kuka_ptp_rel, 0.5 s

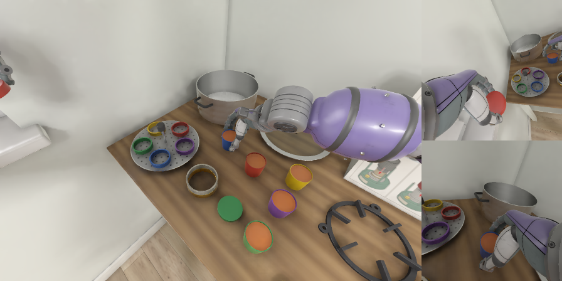R joints 105 45 -87 114 -132 57 -99, 534 -41 903, -3 35 -93, 100 8 0, 71, tips 15 4 125, 24 90 125, 6 90 125, -10 40 64. L joints 105 92 -32 126 98 -93 31, 371 339 1151, 0 0 -100, -100 9 0, 52, tips 15 -14 125, 24 -81 125, 6 -81 125, -10 -43 56. Torso joints 391. Base. Head 3 47. Camera 178 4 1269, 68 3 -73, 5 -100 0

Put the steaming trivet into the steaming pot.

R: PTP_REL {A1 4.82, A2 1.11, A3 2.59, A4 0.58, A5 7.29, A6 3.03, A7 -3.16}
R: GRIP(71.6)
R: SET_ring({ring_x 0.0, ring_y -0.1, ring_z 1.2})
L: PTP_REL {A1 -0.01, A2 0.06, A3 -0.03, A4 -0.02, A5 0.02, A6 0.07, A7 -0.06}
L: GRIP(36.7)
L: SET_thumb({thumb_x -0.9, thumb_y 0.0, thumb_z -0.7})
